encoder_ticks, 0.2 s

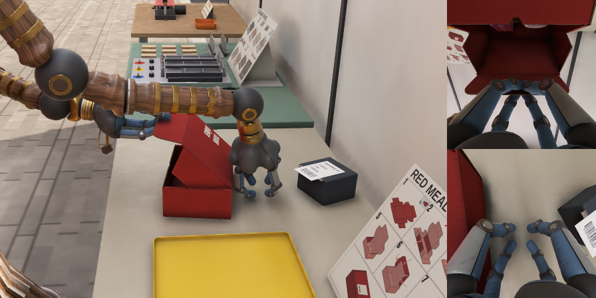R joints -20 28 20 57 9 -69 57, 784 -53 33, 23 30 -93, 56 -82 -12, 40, tips 0 -30 179, 30 0 179, 0 30 179, -30 0 179. L joints -21 -26 -14 107 -102 -24 54, 532 8 207, 98 -18 -10, 6 71 -71, 3, tips 0 10 177, 11 0 178, 0 -12 178, -11 -2 178. Torso joints 563. Base. Camera 486 -1291 705, 14 90 -41, 99 -14 3
1818,2362,2270,2701,2145,1259,2694,40,0,-30,179,30,0,179,0,30,179,-30,0,179,1803,1749,1893,3262,891,1773,2662,3,0,10,177,11,0,178,0,-12,178,-11,-2,178,563,0,0,2048

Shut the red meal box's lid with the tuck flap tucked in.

1818,2362,2270,2701,2146,1259,2693,40,0,-29,179,29,0,179,0,30,179,-29,0,179,1798,1750,1896,3258,881,1770,2671,0,0,-9,163,-18,-5,157,0,19,155,20,0,154,563,0,0,2048
